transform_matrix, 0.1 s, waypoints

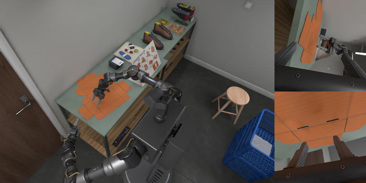R 680 -35 66, 10 56 -82, -98 18 0, 62. L 618 222 96, 46 -87 -15, 0 -17 99, 110. Base. Camera -88 520 1443, 31 -52 -80, -81 -58 6
right matrix: -0.152 -0.983 0.104 0.680 -0.807 0.185 0.561 -0.035 -0.570 0.001 -0.822 0.066; gripper: 0.062
left matrix: 0.886 0.001 0.463 0.618 0.456 -0.172 -0.873 0.222 0.079 0.985 -0.153 0.096; gripper: 0.110
base: 0.000 0.000 0.000

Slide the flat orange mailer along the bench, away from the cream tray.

right matrix: -0.150 -0.984 0.100 0.678 -0.817 0.180 0.548 -0.037 -0.557 0.001 -0.831 0.044
left matrix: 0.886 0.001 0.463 0.619 0.456 -0.172 -0.873 0.221 0.079 0.985 -0.153 0.096; gripper: 0.070
